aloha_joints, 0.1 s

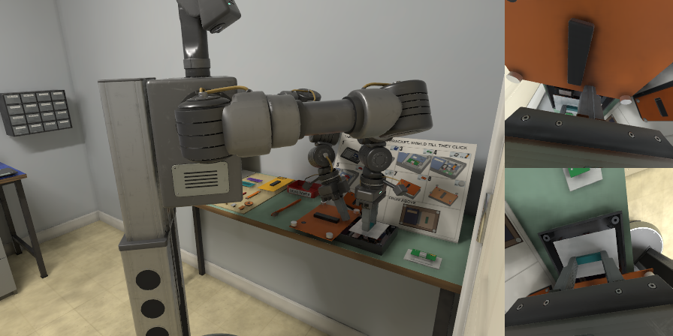R joints 93 0 -111 84 -69 5 42, 519 -22 852, 0 0 -100, -75 -67 0, 43. L joints 86 20 -108 117 -54 -30 131, 474 48 844, 30 -32 -90, 73 68 0, 0. Torso joints 720. Base. Camera 83 -805 1299, 11 95 -30, 99 -13 -4
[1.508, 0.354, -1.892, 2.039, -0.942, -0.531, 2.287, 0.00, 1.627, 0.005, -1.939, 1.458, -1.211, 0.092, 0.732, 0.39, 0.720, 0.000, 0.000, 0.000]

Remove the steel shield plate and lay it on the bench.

[1.488, 0.352, -1.900, 2.020, -0.927, -0.537, 2.264, 0.00, 1.636, 0.006, -1.953, 1.353, -1.209, 0.145, 0.932, 0.30, 0.725, 0.000, 0.000, 0.000]
